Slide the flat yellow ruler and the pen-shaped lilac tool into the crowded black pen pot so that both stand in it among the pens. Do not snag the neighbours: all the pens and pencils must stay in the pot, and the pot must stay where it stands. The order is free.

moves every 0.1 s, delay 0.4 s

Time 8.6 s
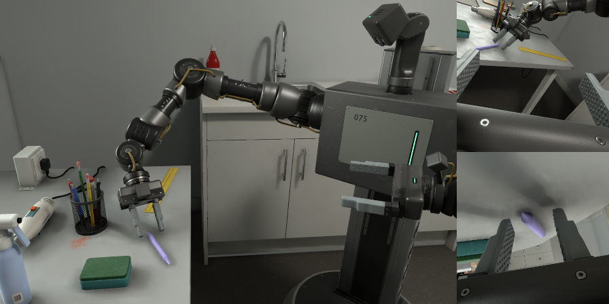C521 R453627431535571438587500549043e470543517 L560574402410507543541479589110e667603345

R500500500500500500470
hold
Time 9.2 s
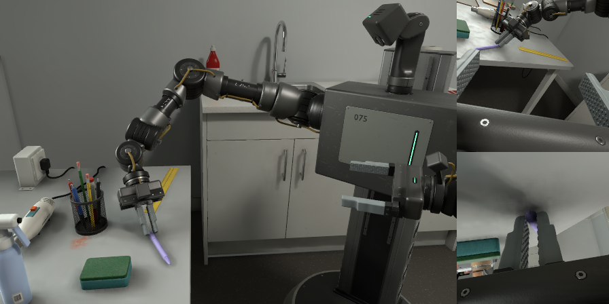C521 R453628431535571438587500549011e470544517 L560574402410507543541479589110e667603345

hold
R501489502502504500500
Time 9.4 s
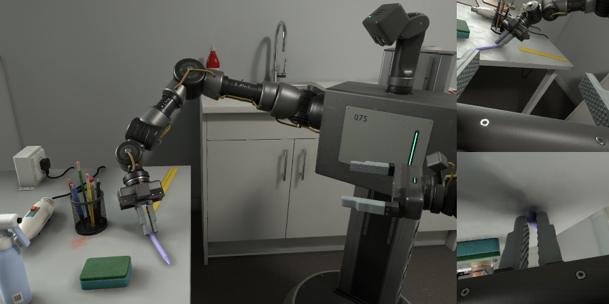C521 R453628431535571438587500549010e470544517 L560574402410507543541479589110e667603345

R501477503504509501500
R499462503505513501500
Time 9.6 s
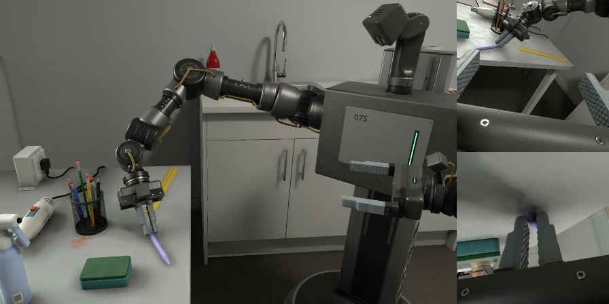C521 R453628431535571438587500549010e470544517 L560574402410507543541479589110e667603345

R496456504506515501500e512469519
R490451504506517501500e513470517
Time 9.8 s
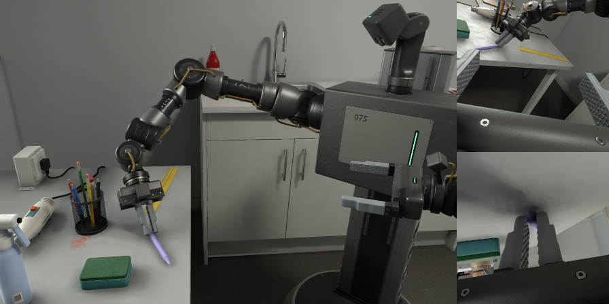C521 R453627431535571438587500549010e470544517 L560574402410507543541479589110e667603345

R484450504506517502500e514470512
R479450504505517502500
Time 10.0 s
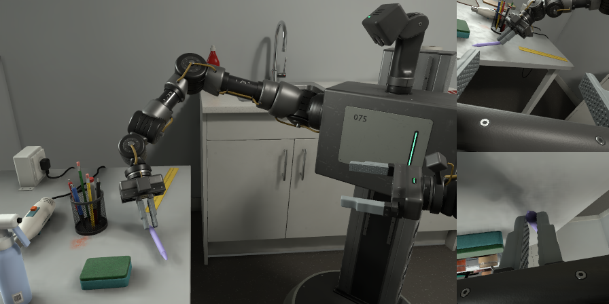C521 R453622432529573438591499542010e471540519 L560574402410507543541479589110e667603345

R476450504505517502500
R473452503504517501500
